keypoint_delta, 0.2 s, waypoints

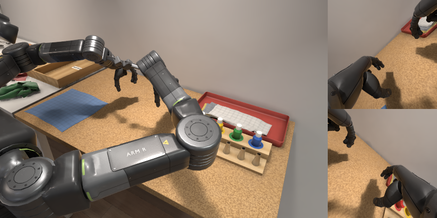R 10 464 762, 4 100 8, 43 -9 90, 69, tips 15 5 124, 24 88 125, 6 88 125, -10 40 66, -21 39 60. L -148 465 866, 7 100 7, -64 10 -76, 69, tips 15 -5 124, 24 -88 125, 6 -89 125, -10 -40 66, -22 -39 60. Base. Camera 1380, 2 56 83, 100 -3 0

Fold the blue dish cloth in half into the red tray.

R452501505497501495501500503t500500500i500500500m500500500r500500499l500500500 L451501504497501497501500504t500500500i500500500m500500500l500500500 B500500500
